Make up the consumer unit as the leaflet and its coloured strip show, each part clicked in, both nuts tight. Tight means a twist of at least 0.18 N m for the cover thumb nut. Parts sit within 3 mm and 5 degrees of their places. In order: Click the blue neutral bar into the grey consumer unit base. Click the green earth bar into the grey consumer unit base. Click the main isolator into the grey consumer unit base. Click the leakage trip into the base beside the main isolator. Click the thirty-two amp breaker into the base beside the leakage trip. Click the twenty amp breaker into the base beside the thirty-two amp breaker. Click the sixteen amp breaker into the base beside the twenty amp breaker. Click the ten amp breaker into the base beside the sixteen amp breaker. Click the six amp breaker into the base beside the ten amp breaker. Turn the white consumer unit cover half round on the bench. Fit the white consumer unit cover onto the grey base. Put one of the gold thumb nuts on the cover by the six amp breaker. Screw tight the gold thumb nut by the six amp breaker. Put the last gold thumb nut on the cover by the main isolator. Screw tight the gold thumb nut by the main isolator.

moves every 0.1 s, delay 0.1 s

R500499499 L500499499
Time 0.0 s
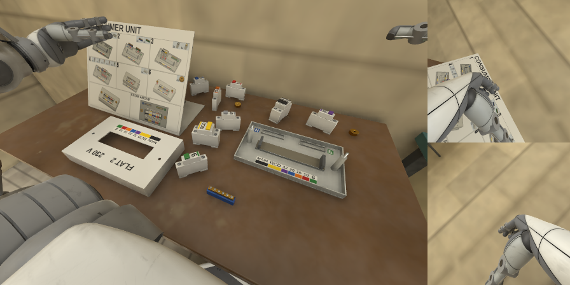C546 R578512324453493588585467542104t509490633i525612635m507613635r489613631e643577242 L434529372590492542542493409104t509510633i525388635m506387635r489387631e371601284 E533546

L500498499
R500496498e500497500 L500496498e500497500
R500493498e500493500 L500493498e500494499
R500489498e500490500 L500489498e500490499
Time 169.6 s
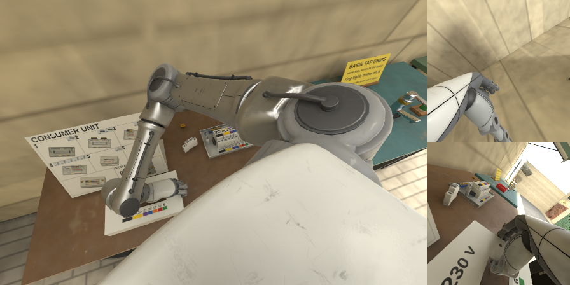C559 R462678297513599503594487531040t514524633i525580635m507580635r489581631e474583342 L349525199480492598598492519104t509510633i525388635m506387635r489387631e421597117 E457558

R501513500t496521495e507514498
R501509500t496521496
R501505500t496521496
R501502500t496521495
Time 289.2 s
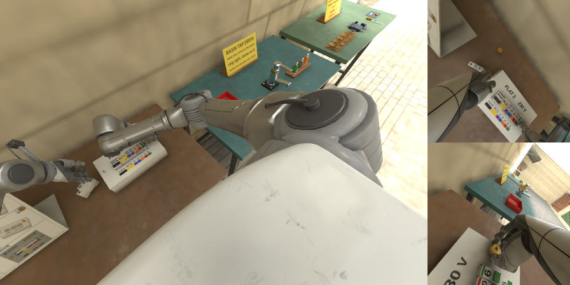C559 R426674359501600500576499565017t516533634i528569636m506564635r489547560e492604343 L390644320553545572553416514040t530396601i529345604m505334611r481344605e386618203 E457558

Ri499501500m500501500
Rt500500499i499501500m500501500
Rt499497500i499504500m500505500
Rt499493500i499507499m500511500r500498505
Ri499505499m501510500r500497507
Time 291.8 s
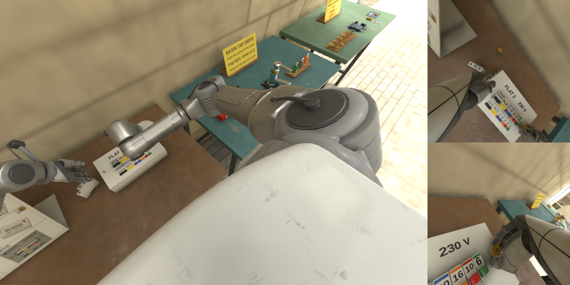C559 R426674360500600500526500596022t515531634i526570636m507568636r489544571e503600353 L390645320553545572553416514040t530396601i529345604m505334611r481344605e386618203 E457558

Rt500505499i499496499m500497499
R500500499t502518494i498489497m499492496r500500498
Rt503526490i498485495m499488493r500500497
Rt502525490r500500497
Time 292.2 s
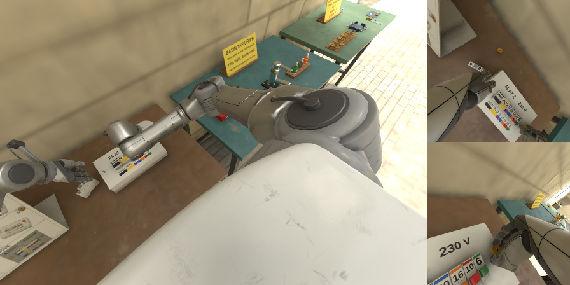C559 R426674360500600500526500596016t516535634i526568636m506566635r489544569e503600353 L390645320553545572553416514040t530396601i529345604m505334611r481344605e386618203 E457558

Rt502525490i498484495m500487494r500500497
Rt502525491m500488495r500500497
Rt502527490i497484495m499487495r500500497
Rt503530487i496483494m499485493r500501497
Rt503530487r500501497
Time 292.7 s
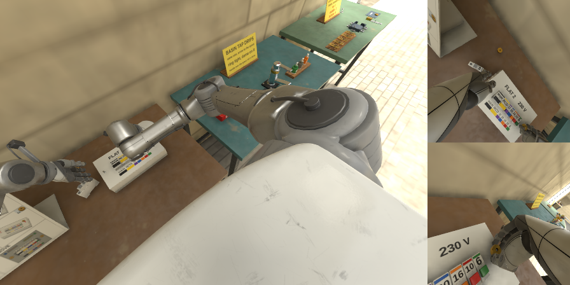C559 R426674360500600500526500596015t516535634i527567636m506565635r489544565e503600353 L390645320553545572553416514040t530396601i529345604m505334611r481344605e386618203 E457558

R501499499500501500500t503529489i497484495m500487494r500501497
R501499499500504500500t503532487i496482494m499485493r500501497
R500499500500508500500t503531487
R500499500500511500500t502526490i497485494m500488494r500501499
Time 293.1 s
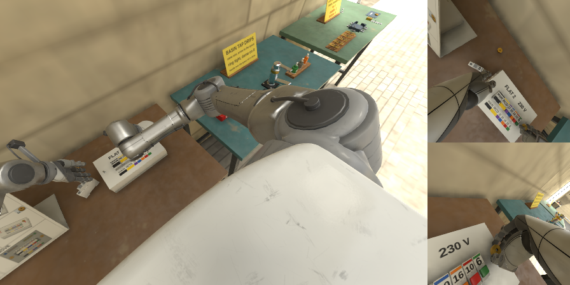C559 R426674360500600500529500596015t516535634i527567636m506565635r489545561e502600352 L390645320553545572553416514040t530396601i529345604m505334611r481344605e386618203 E457558

R501499499500514500500t502528489i497484494m500487494r500501499
R500499499500518500500t503531487i497483493m500486493e487504490
R500499500500520500500t503532486i496482493
R499499500500520500500t503532486
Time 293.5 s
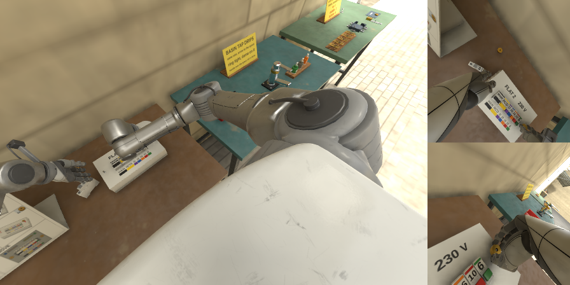C559 R426674360500600499551500586015t516535634i527567635m507565635r489546560e497603348 L390644320553545572553416514040t530396601i529345604m505334611r481344605e386618203 E457558

R499499500500519500500t503532486
R499499500500517500500t503532486m498484493
R499499501501515501500t503533486
R499499502501511501500t503532486m499487494
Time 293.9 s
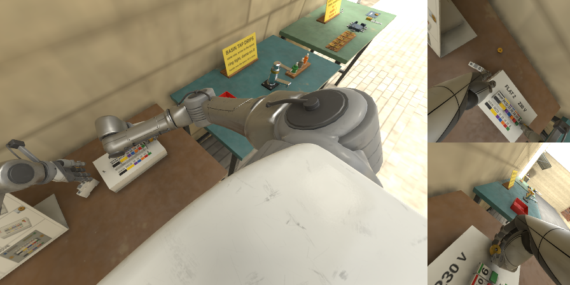C559 R426674359500600499569500573014t516535634i528567635m507564635r489546560e494604344 L390644320553545572553416514040t530396601i529345604m505334611r481344605e386618203 E457558

R499499502500508500500t503532487i495481493m500490495
Rt503531487
Rt502530487i495482493
Rt502529488m501490496
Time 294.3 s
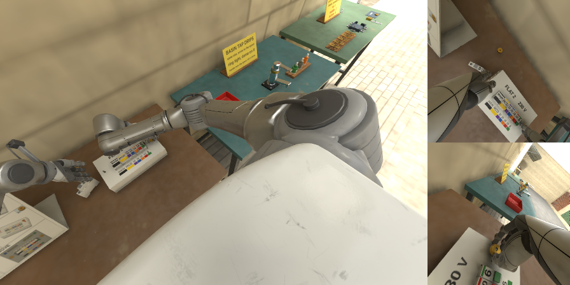C559 R426674360500600499576500565014t516535634i528567636m506563634r489546560e492605342 L390644320553545572553416514040t530396601i529345604m505334611r481344605e386618203 E457558

Rt502529488m501491496
R501500500500500500500t502529488
Rt502529488
Rt502529488
Rt502529488
Rt501519493i496488496m500494497
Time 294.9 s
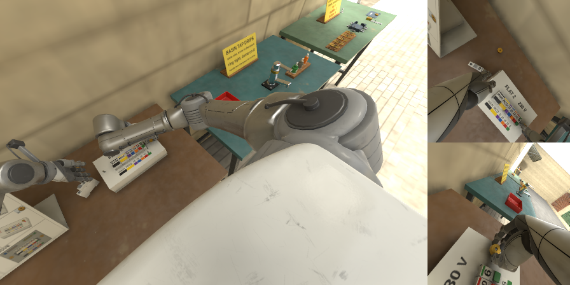C559 R426674359500600499576500565014t516535634i528567636m507563634r489546560e492605342 L390644320553545572553416514040t530396601i529345604m505334611r481344605e386618203 E457558

Rt500505499i499497499m500499499
Rt500499500i500501500m500501500
hold
Rm500501500
Rt500500499i500501500
Rt500497499i500503499m500504500
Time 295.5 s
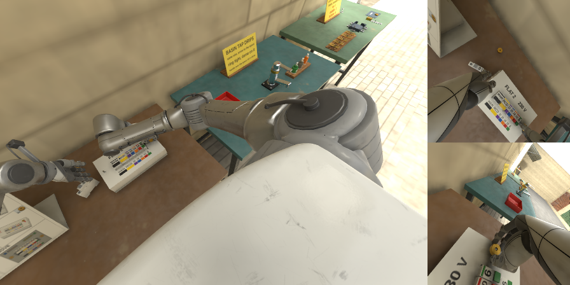C559 R426674359500600499576500565018t516533634i528569636m506564634r489546560e492605342 L390644320553545572553416514040t530396601i529345604m505334611r481344605e386618203 E457558

Rt499493500i499507500m500510501r500498504
Ri498506500m501512501r500499506
Rt499497501i498502500m501508501r500499506
Rm500501500r500499506
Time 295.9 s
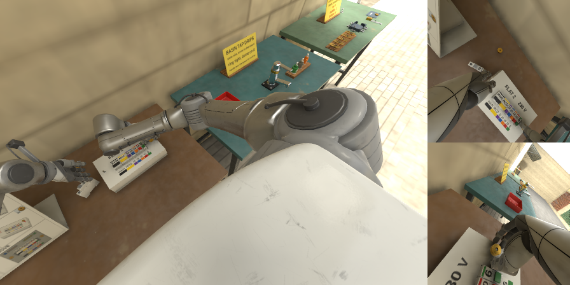C559 R426674359500600499576500565032t515527634i527576636m507574635r489545564e492605342 L390644320553545572553416514040t530396601i529345604m505334611r481344605e386618203 E457558

Rr500499505
R501499500500499500500r500499504
R501499501501494501500
R500498501501487501500
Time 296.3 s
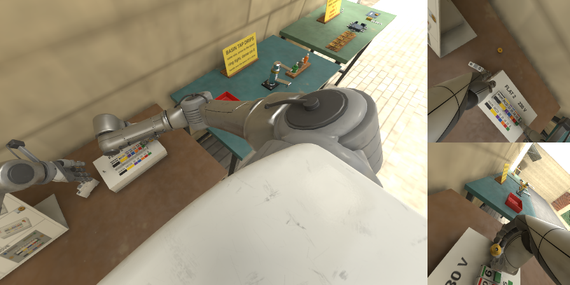C559 R426674360500600499575500566033t515526634i526575635m507575635r489543571e493605343 L390644320553545572553416514040t530396601i529345604m505334611r481344605e386618203 E457558

R501498500500480500500
R501498500500475500500
R502499500500474500500e516491517
R502499499500475500500
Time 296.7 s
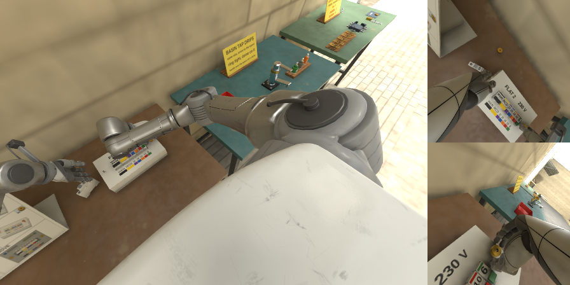C559 R425673360500600500555500583033t515526634i526575635m507575635r489543571e497604347 L390644320553545572553416514040t530396601i529345604m505334611r481344605e386618203 E457558

R502500500500480500500
R501501500500487501500
R501501499500494501500
hold
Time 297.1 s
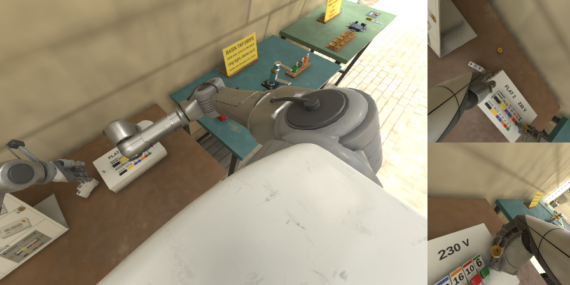C559 R426674360500600500528500596033t515526634i526575635m507575635r489543571e503601352 L390644320553545572553416514040t530396601i529345604m505334611r481344605e386618203 E457558

hold
Rt500502500i500499500
Rt501505500i500496500m500496500
Rt501508500i500493500m500492500
Rt502510500i500490500m500490500
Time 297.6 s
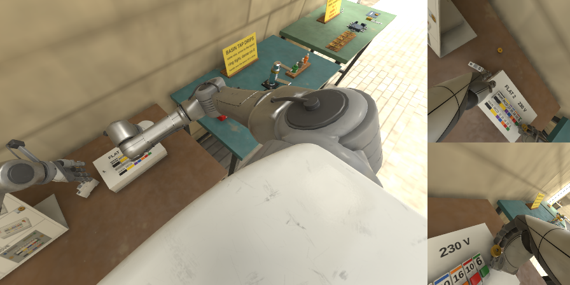C559 R426674360500600500526500596029t515528634i526574635m507574635r489543571e503601352 L390644320553545572553416514040t530396601i529345604m505334611r481344605e386618203 E457558

Rt501505500i500495500m500495500
Rt500503499i499498499m500499499
Rt502517494i498492497m500493496r500500498
Rt503530488i497485495m499486494r500500497
Rt504537483i497481493m499483492r500500497
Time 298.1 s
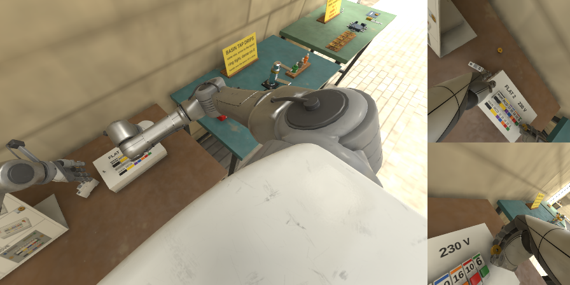C559 R426674360500600500526500596018t516534634i526568635m507567635r489543571e503601352 L390644320553545572553416514040t530396601i529345604m505334611r481344605e386618203 E457558

Rt504535484r500500497
Rt504535484i497481493r500500497
Rt504535484m500484492r500500497
Rt504535484r500501497
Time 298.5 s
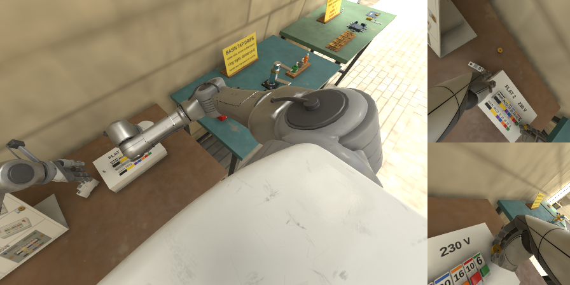C559 R426674360500600500526500596015t516536634i527567635m506566635r489543566e503601352 L390644320553545572553416514040t530396601i529345604m505334611r481344605e386618203 E457558

Rt504535484r500501497
Rt504535483r500501497
R501498500500502500500t504536483
R501498500500505500500t504535484r500501498
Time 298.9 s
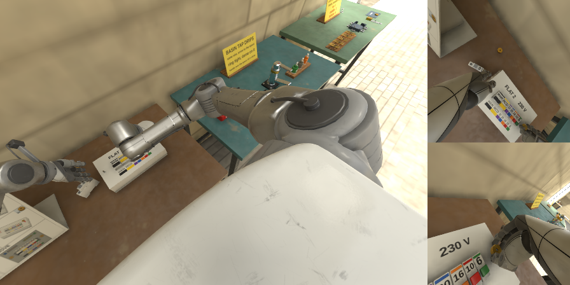C559 R426674360500600500527500596015t516535634i527566635m507566635r489545562e503601352 L390644320553545572553416514040t530396601i529345604m505334611r481344605e386618203 E457558

R501499500500508500500t504535484i495482493
R501499500500511500500t504535484r500502499
R501498500500515500500t504536484e488502492
R501499500500518500500t504536484
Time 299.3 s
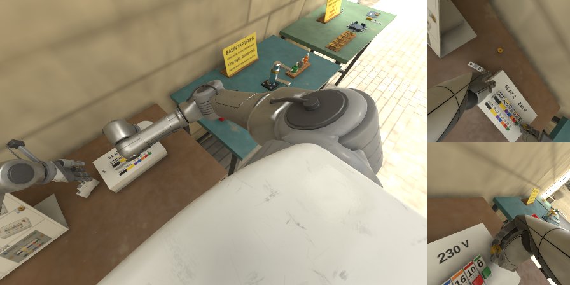C559 R426674360500600500537500593015t516535634i527567635m507566635r489546560e501602350 L390644320553545572553416514040t530396601i529345604m505334611r481344605e386618203 E457558

R500499500500520500500t504536484
R500499500500521500500t504536483
R500499500500519500500t504536483m498484493
R500499501500516500500t504536483
